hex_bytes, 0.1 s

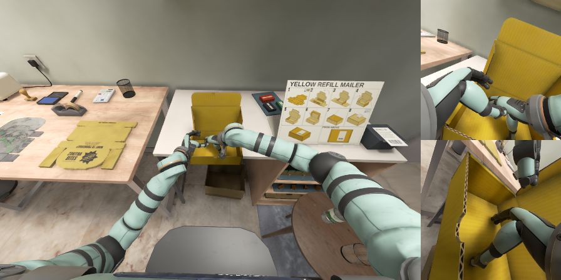R 13 562 413, 4 100 8, -77 -2 63, 81, tips 13 -9 102, 18 89 104, 4 90 105. L -34 455 388, 77 40 49, 54 0 -84, 57, tips 13 -6 105, 18 -78 105, 3 -73 105. Base. Head 1 47. Camera 574, 0 77 64, 100 0 0

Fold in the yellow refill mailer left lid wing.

8028047D98008008001E78008008008008008008008008007DE8797A68027E881C3698008188008008008008007F4800800800800800800
